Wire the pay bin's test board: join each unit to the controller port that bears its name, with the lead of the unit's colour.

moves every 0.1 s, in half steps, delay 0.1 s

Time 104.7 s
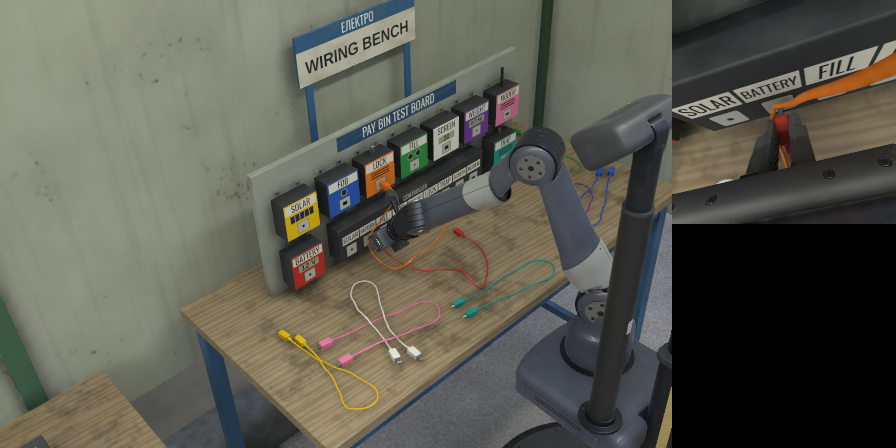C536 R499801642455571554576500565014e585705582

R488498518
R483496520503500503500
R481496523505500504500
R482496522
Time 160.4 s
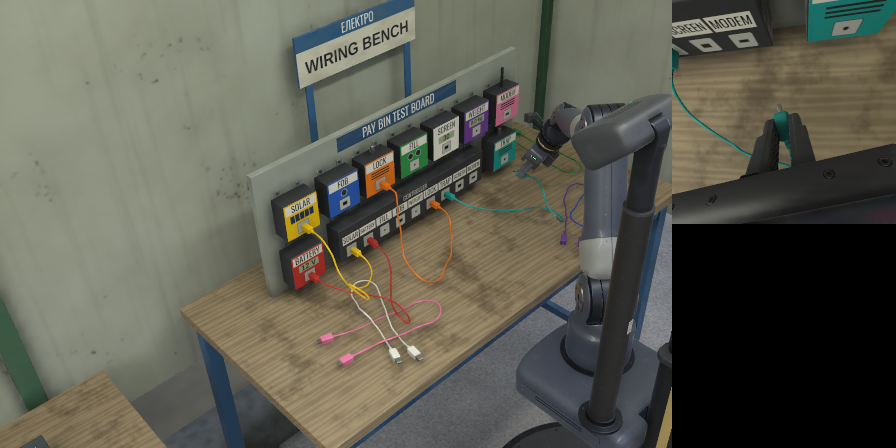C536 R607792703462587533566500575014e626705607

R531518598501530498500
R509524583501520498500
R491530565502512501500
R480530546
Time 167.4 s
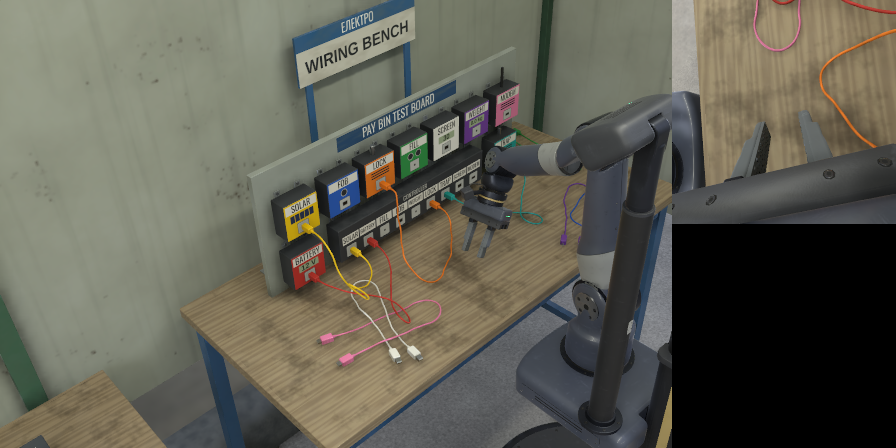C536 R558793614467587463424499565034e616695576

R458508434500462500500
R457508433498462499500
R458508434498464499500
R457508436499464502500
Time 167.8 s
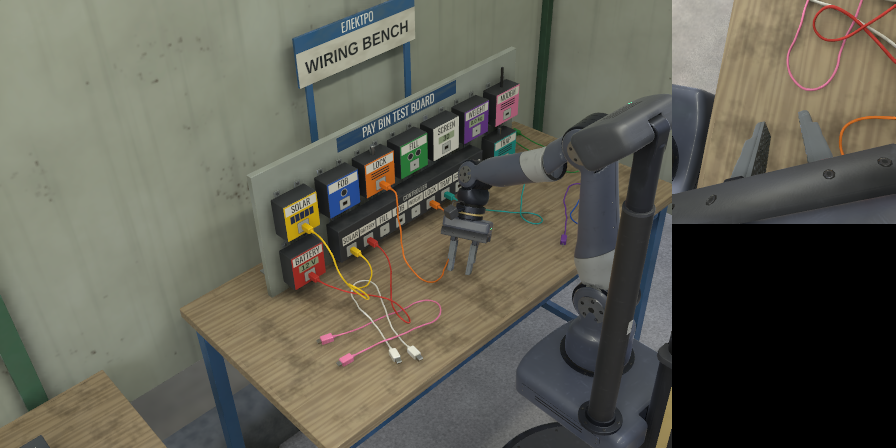C536 R548795599480587454408500540034e611696577

R457506436499464502500
R457506436499462502500
R458508437499462502500
R457510439500462500500
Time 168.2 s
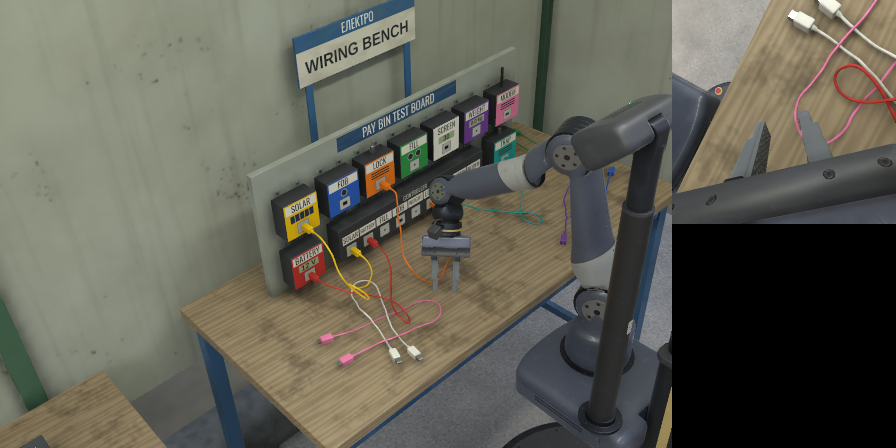C536 R538797585494587450401500513034e602698577

R457508439500464500500
R457508439499464502500
R456508440499464502500
R456508440499464502500
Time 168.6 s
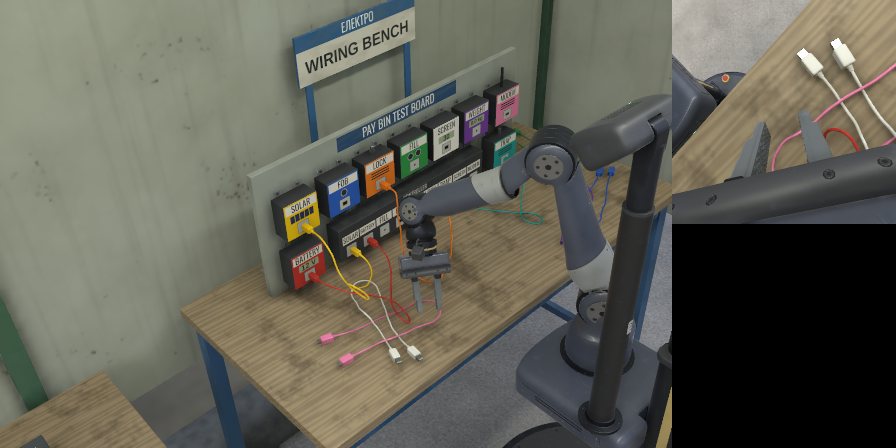C536 R528799572508587451401500484034e591701576

R457508442499464502500
R459508443500464500500
R464506452500470500500
R475504467499478502500
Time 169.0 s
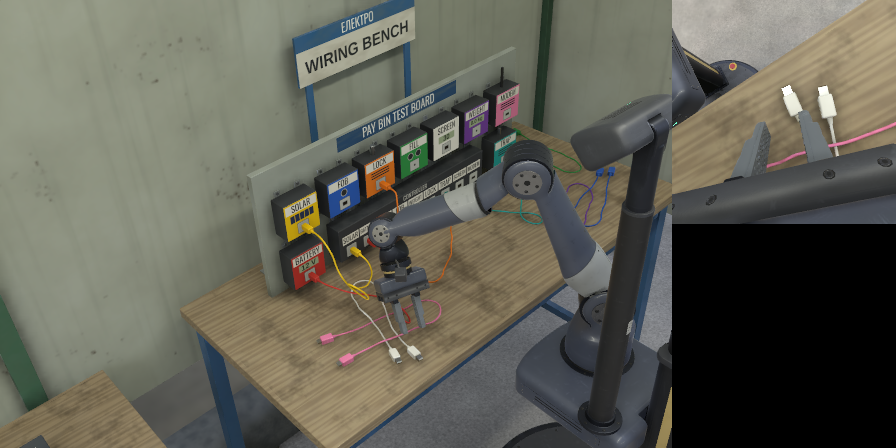C536 R517801558522587455410500455034e576708572

R488502483499488502500
R497500495
hold
hold
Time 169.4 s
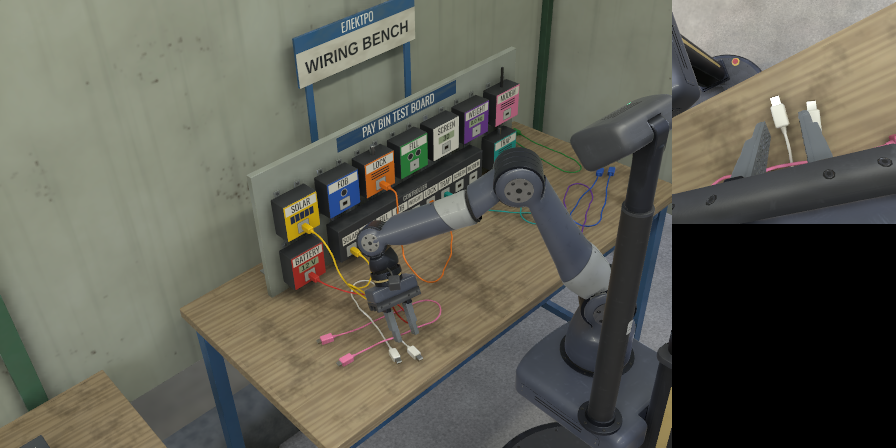C536 R515802556524586456413500451034e574709571

hold
hold
R503498503
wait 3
R505502497497498497500
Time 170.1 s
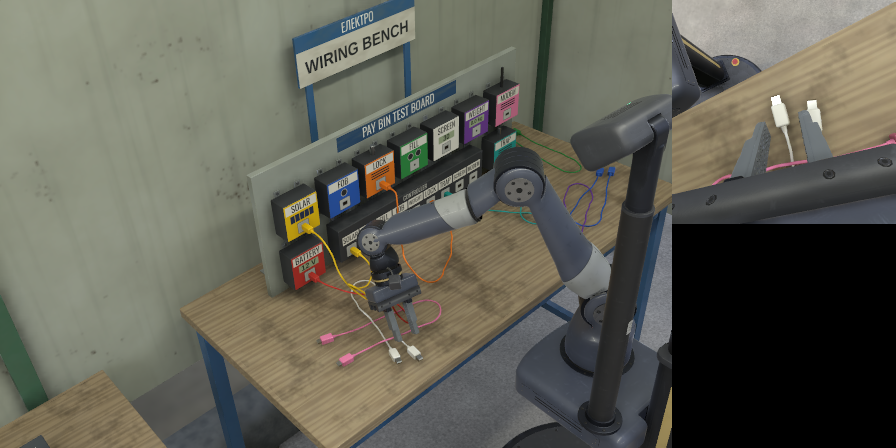C536 R515802556524586456413499451034e574709571

R510506490491496495500
R517512486486492491500
R521518484483492489500
R516530487486494491500
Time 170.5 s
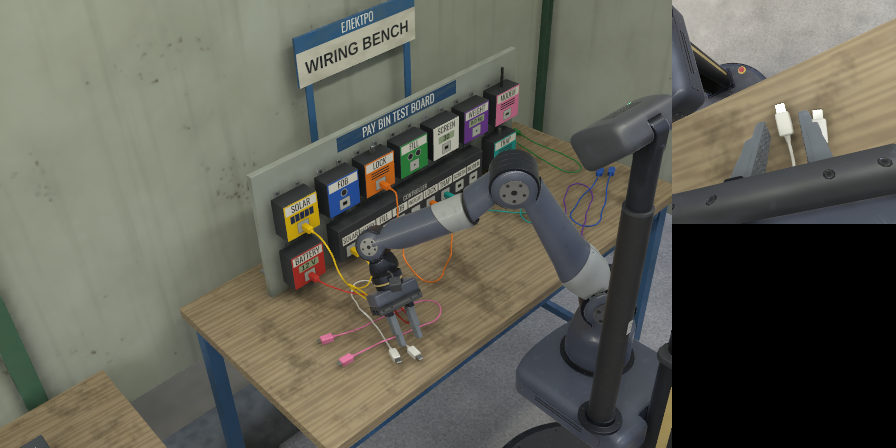C536 R518804553532580450415500447034e570712572

R508540494
R504534498
R503524500
R502512501500500500500
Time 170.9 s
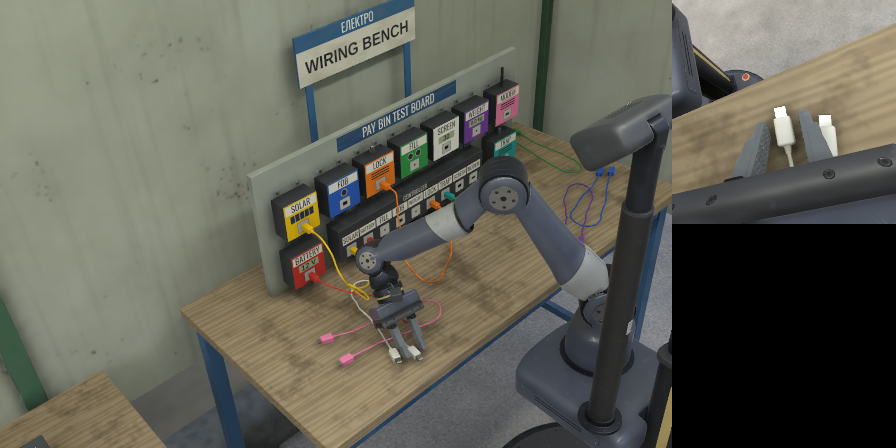C536 R519812552533578448416500446034e567715572

hold
hold
R502502501500500500466
hold
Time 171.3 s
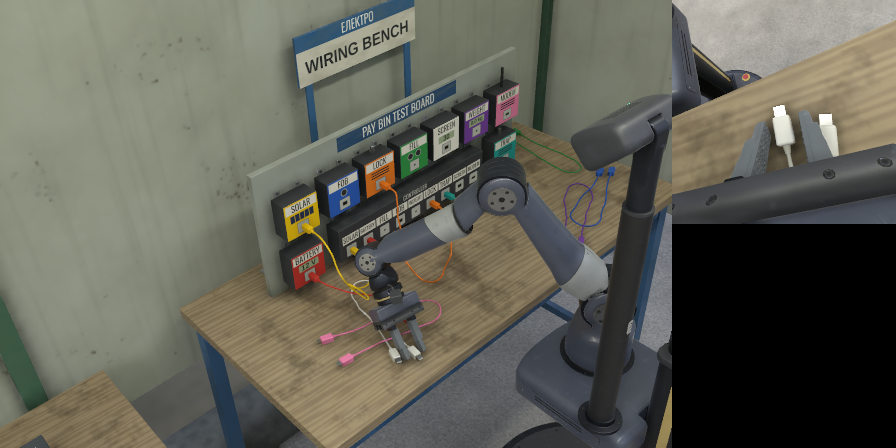C536 R519812552534578447416500446034e566715573

R500502500500500503500
hold
hold
hold
R498494499502500504500
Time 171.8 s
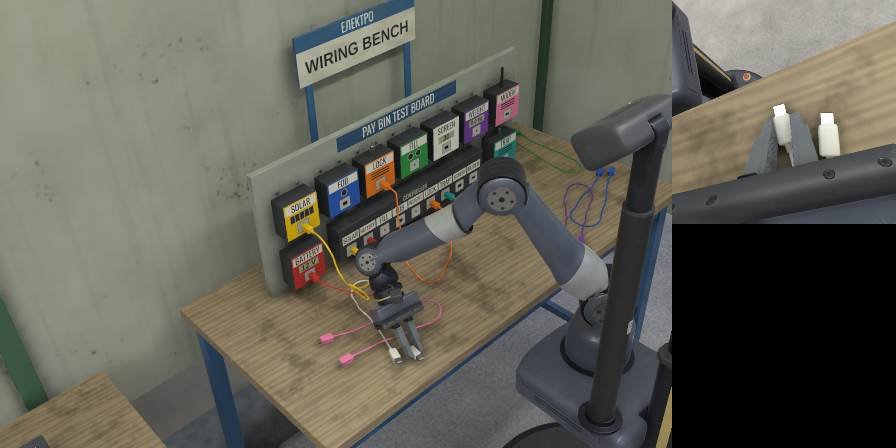C536 R519812553534578448416500445017e566715573

R500480500508500506500
R506464505514506509500
R518448512517514511500
R534454518515522510500
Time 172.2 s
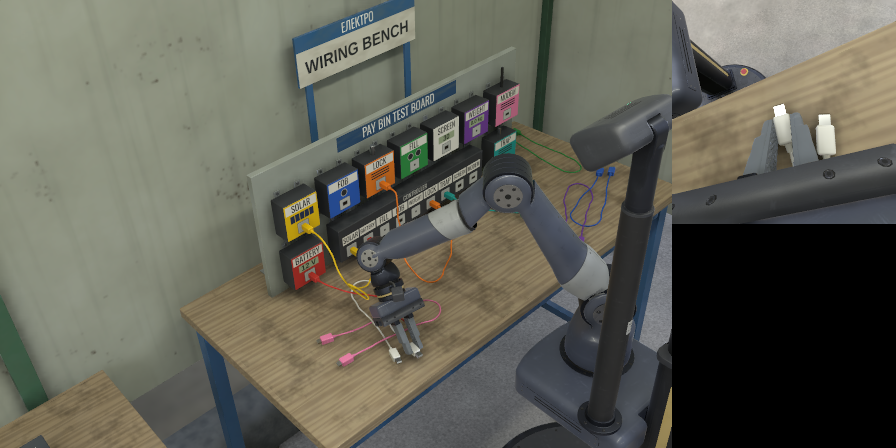C536 R519808553530582451415500447017e571712571

R547472521509532505500
R552488525503536500500
R555494527500538500500
R556496526500538500500
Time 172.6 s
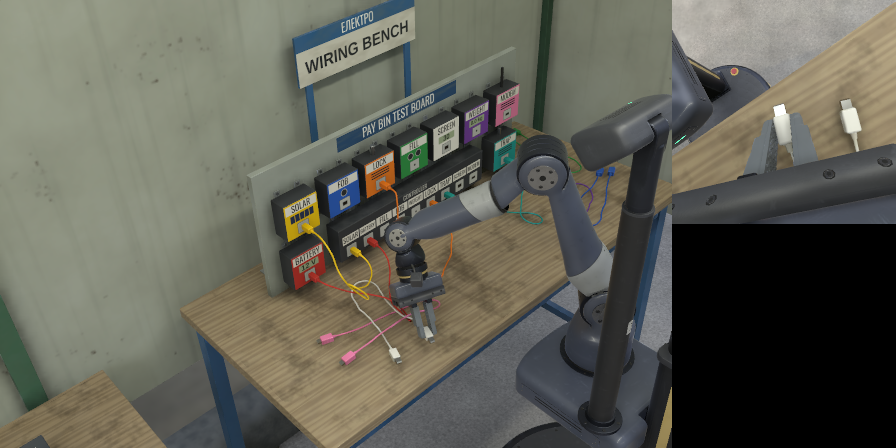C536 R529801558515587452405500470017e590701571

R556494526500538500500
R555494527500538500500
R554496529500538500500
R554496532501538498500
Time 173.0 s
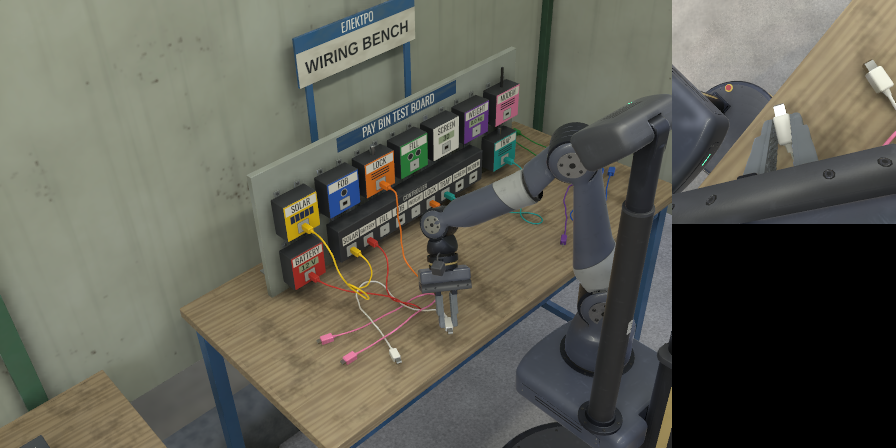C536 R540801563501586450400499496017e602697570

R554494535501538498500
R556496539500536500500
R555496543500536500500
R555496550500538500500
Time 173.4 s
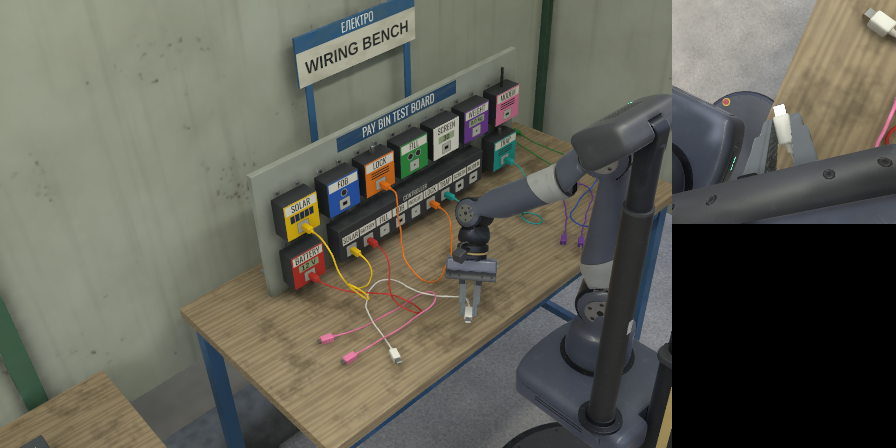C536 R554800571485586452404499528017e620694566

R555498553501538498500
R555498556501538498500
R555498559501538498500
R554496560500538500500
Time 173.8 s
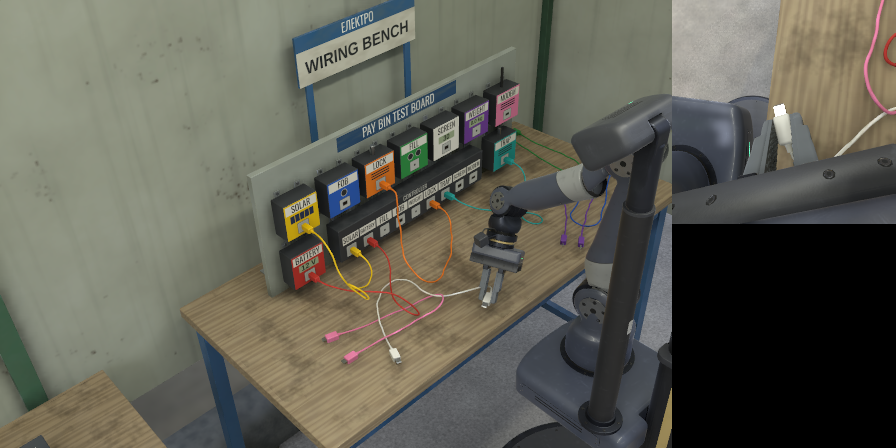C536 R564799581474586457414499552017e626694560

R554496560500538500500
R554498560501536498500
R557498560501536498500
R557498560500538497500
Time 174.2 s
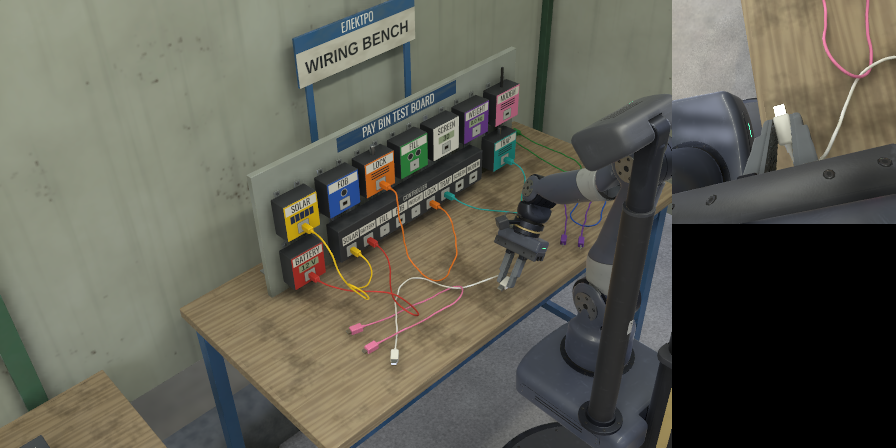C536 R577799593462586467433499574017e628695554

R556498561500538497500
R556496564501538498500
R557496563501538498500
R555498566501538498500
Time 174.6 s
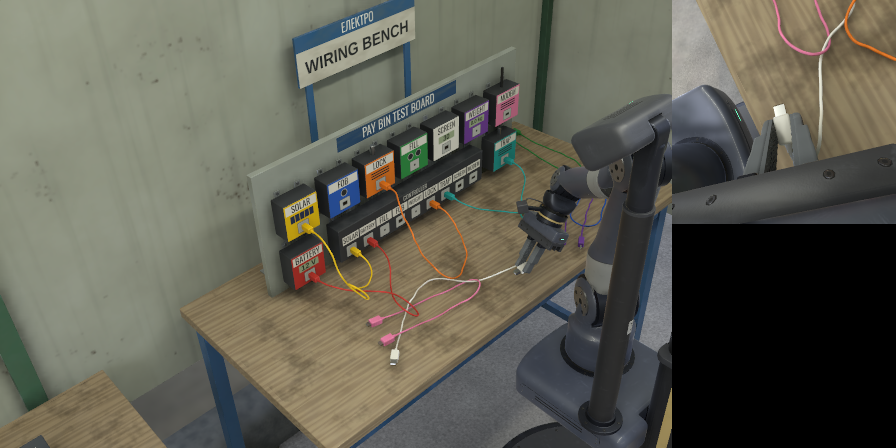C536 R589798606454586479457500590017e625695553

R548498568500538500500
R538496573500538500500
R529494575501536498500
R514494584501538498500
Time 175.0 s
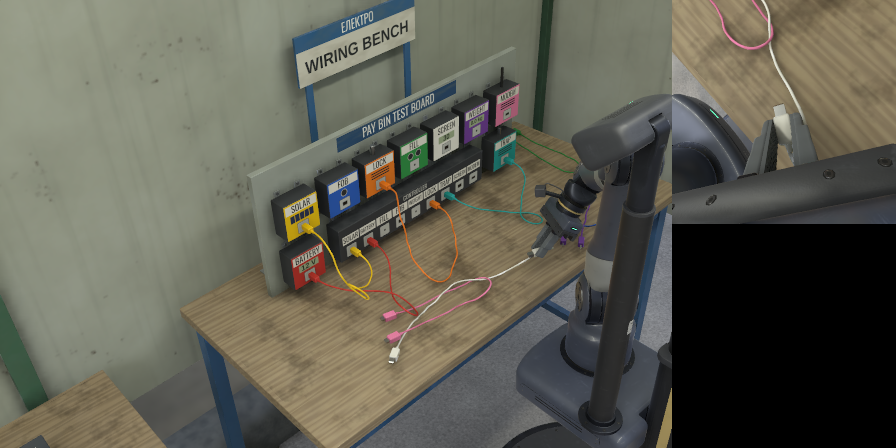C536 R601797622450586494488500599017e624694560

R497492591500540500500
R481492596500538500500
R464490600502536501500
R453490604502536501500
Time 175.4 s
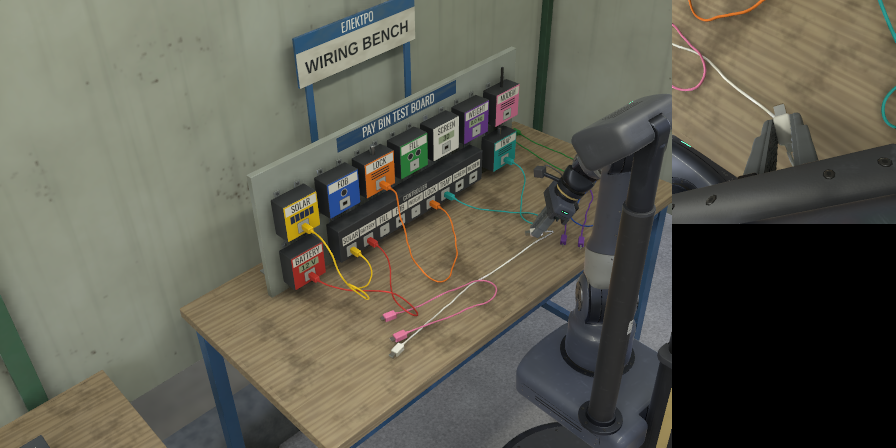C536 R600796639451587507514500599017e624694568

R449490600500538500500
R448492595502538501500
R450492589503538500500
R453494583502538501500
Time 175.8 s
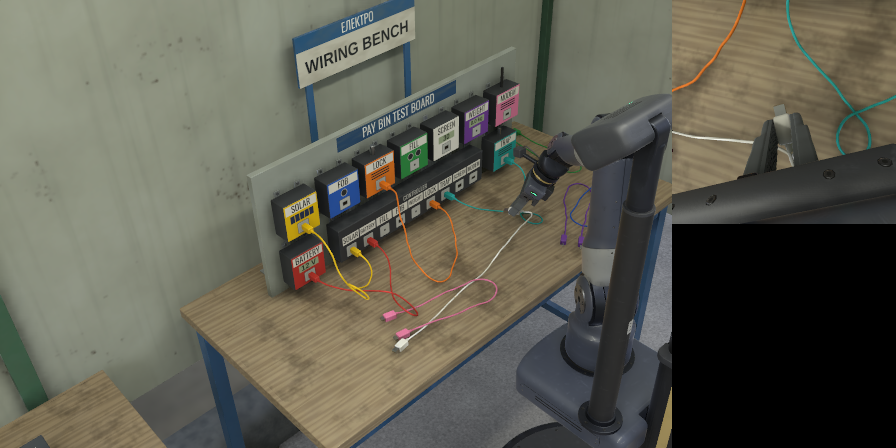C536 R589794664455587522544500590017e622696582

R453494576502538501500
R456498570500538500500
R454500568500538500500
R454510566502532501500
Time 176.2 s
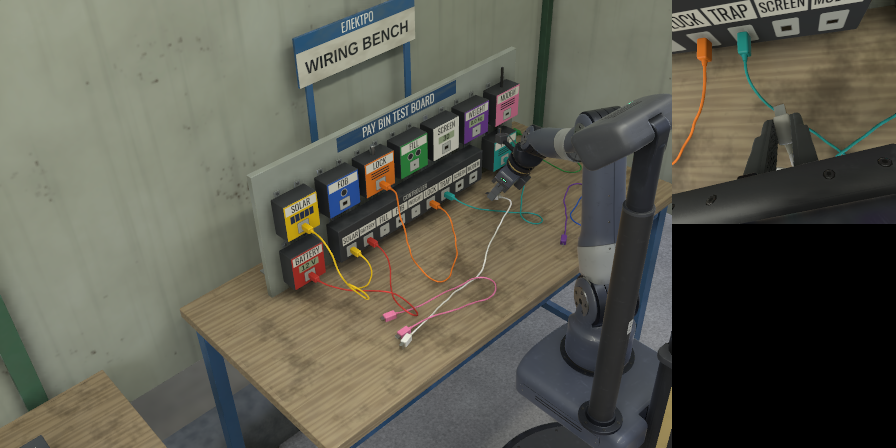C536 R580794679463587532565500576017e618698589

R456522560502522501500
R463526548500512500500
R473524532
R485516519
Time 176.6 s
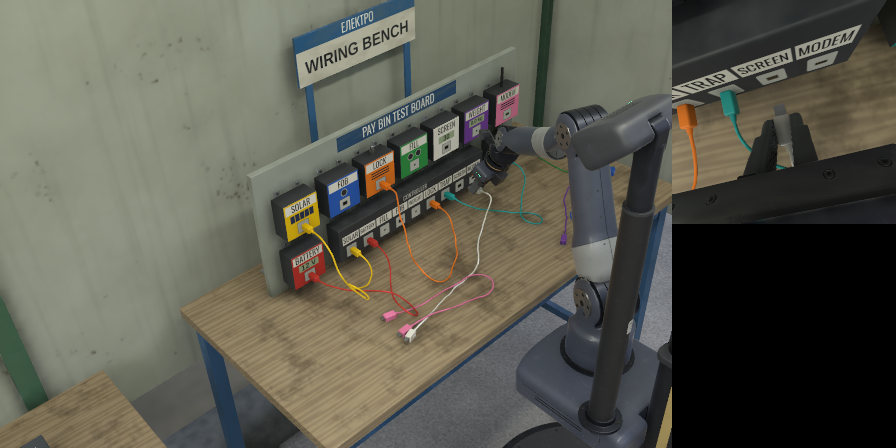C536 R570798693469587539577500563017e611704602

R494506508
hold
hold
hold
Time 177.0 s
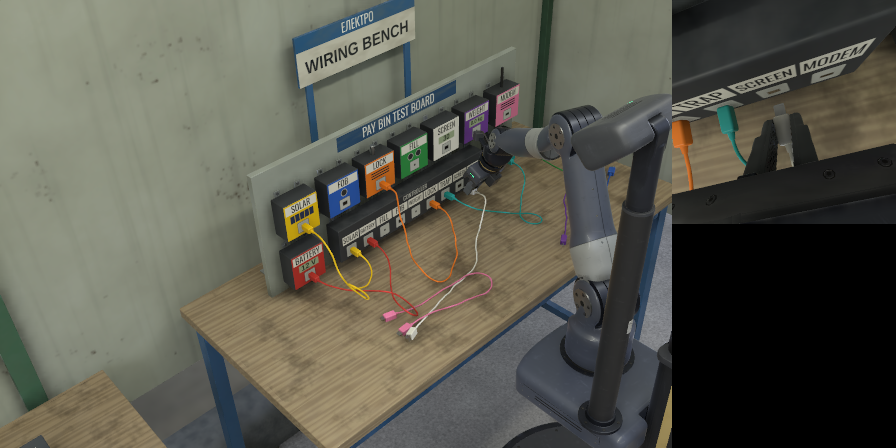C536 R569800695469587539577499563017e610705604

hold
R501500498
hold
hold
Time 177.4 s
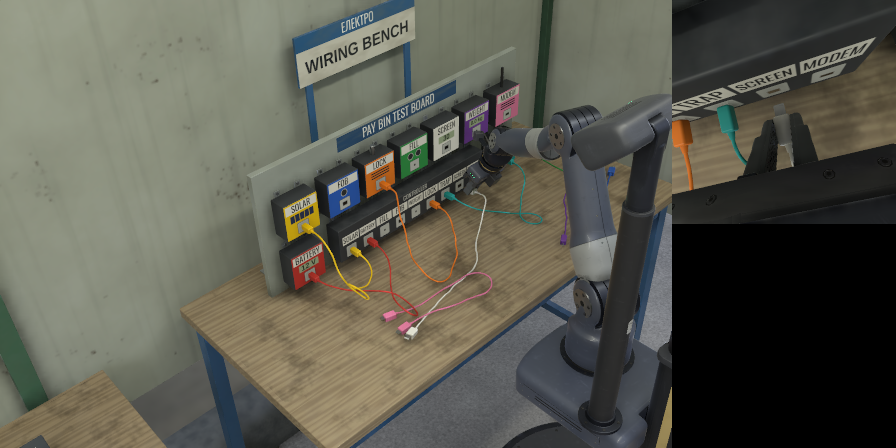C536 R569800695469587539577499563017e610705604

R501498498
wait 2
R493502505505500504500
R485502511508500506500
R487502513506500505500
R490500512
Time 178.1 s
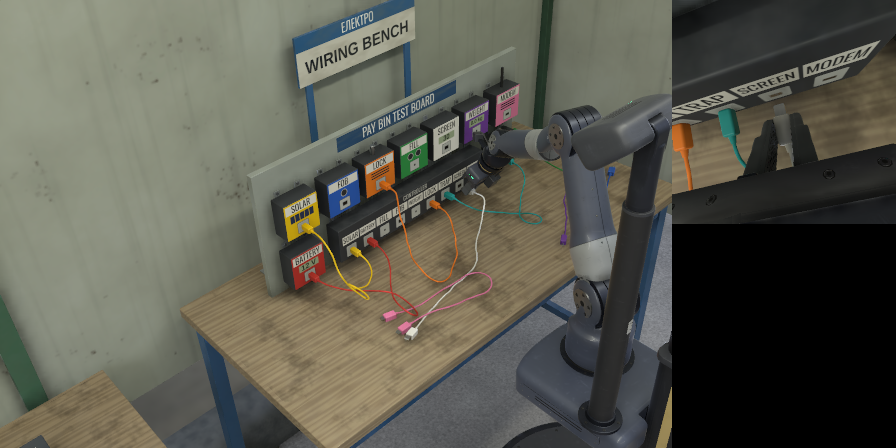C536 R567801696467585541577499563017e610705604

R490498512
R490498512
R485498519503500503500
R480498525
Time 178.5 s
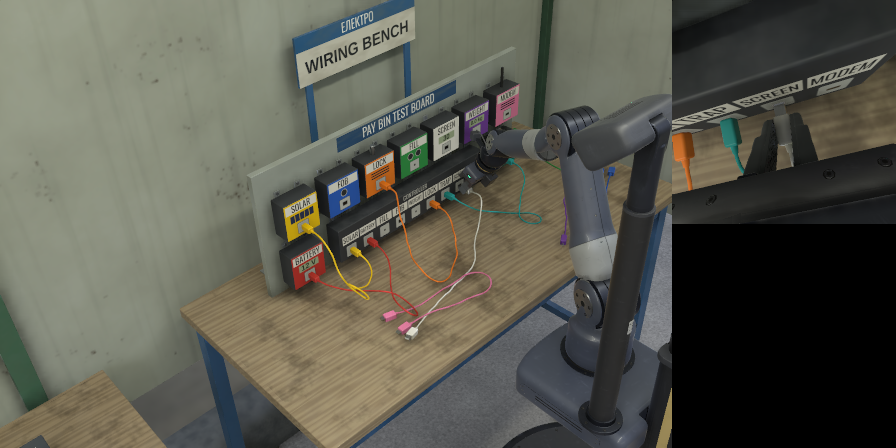C536 R566801698467585541577500564017e609707606

R476498529508502506500
R471498536
R471498536
R478502523
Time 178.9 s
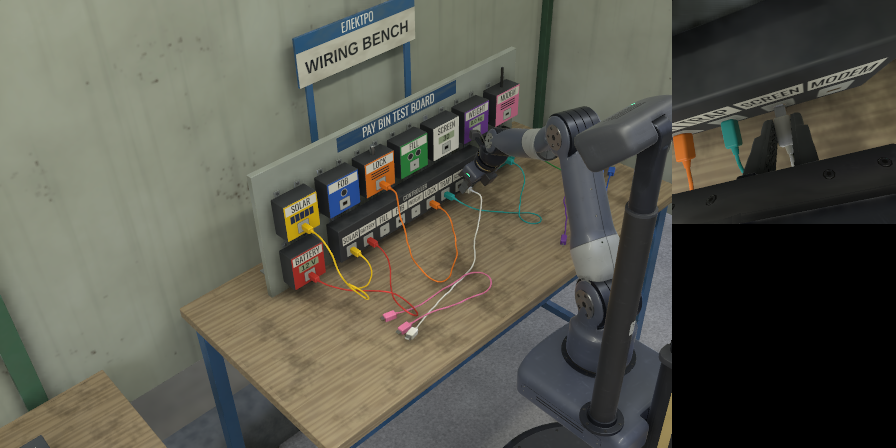C536 R565800699466585541577500564018e609707607

R490506510505502504500
R496506502503502503500
R497506500502500501500
hold
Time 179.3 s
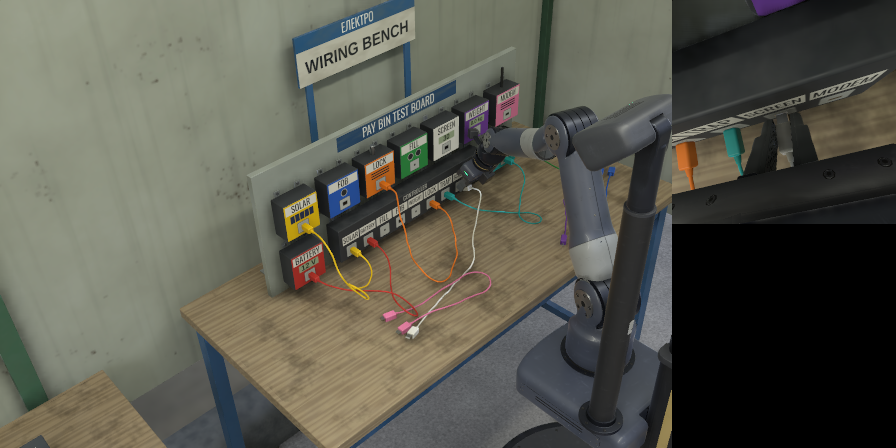C536 R565800700467584542578499563017e608707607

hold
R505504494
R511506486498500499500
R514504486495500496500
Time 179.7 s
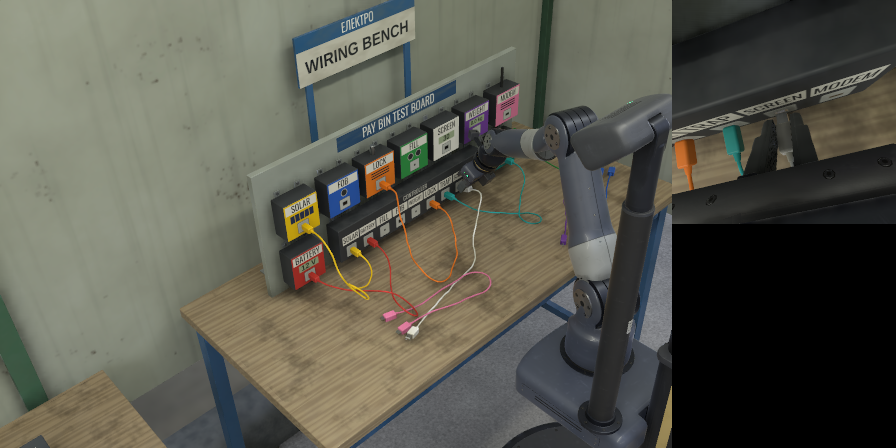C536 R565801698467584542577499563017e609706606

R510502490494500495500
R507500495495500496500
hold
hold
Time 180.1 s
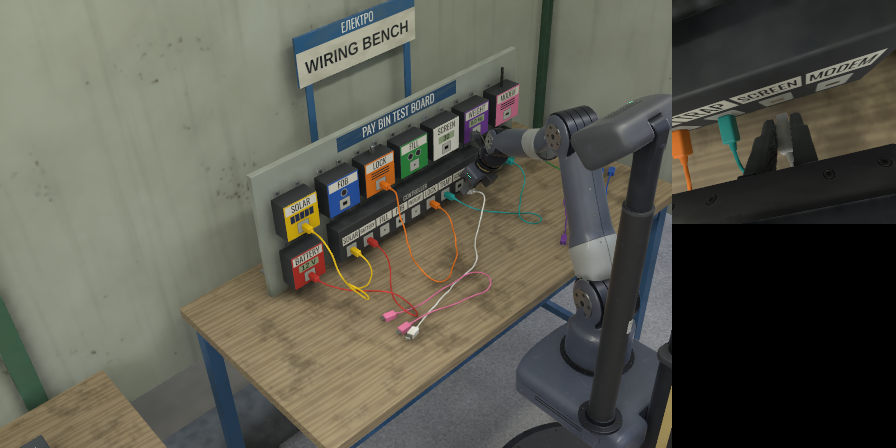C536 R567801697469587539577500563017e609706606

hold
R500498500509500508500
R499498502517500514500
R499496502520500517500
R497496500520500517500
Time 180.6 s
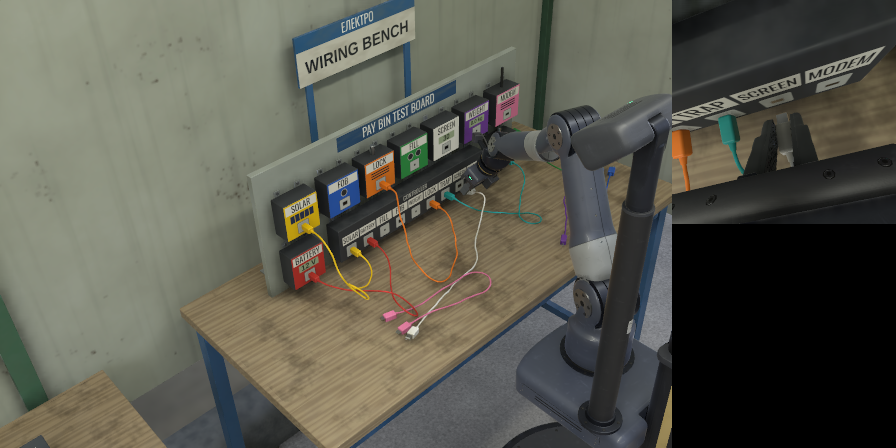C536 R566801697463581546577499563017e610705604

R499496502519500518500
R499496502519500518500
R500496503519500515500
R499496504517500514500
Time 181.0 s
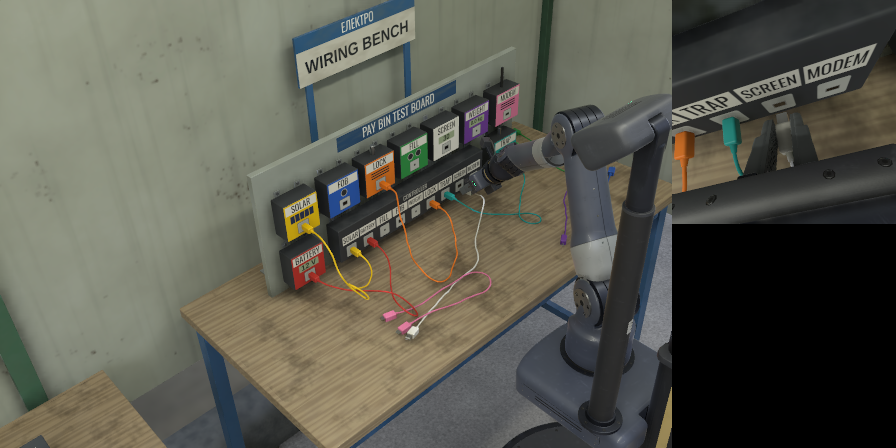C536 R566801698454568557578500563017e612705603

R497496503511500509500
R497498503
R493498505
R490498510
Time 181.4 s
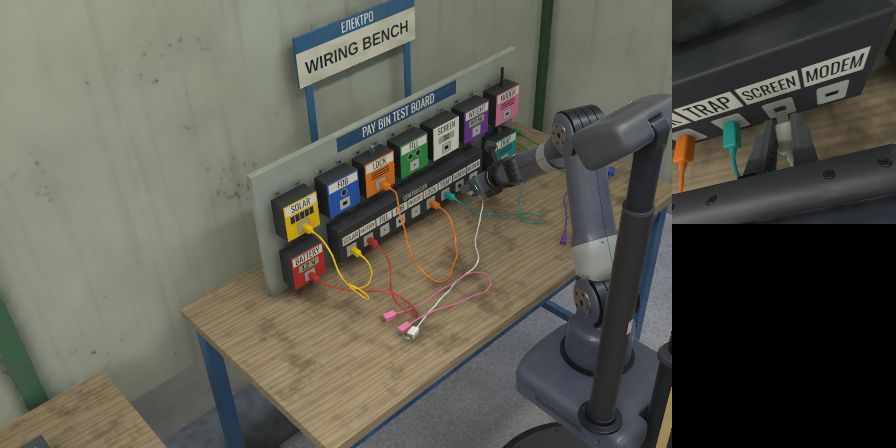C536 R566800699451562561578500563017e612705604

R490498512
R489498514
R487500515502500501500
R485500519
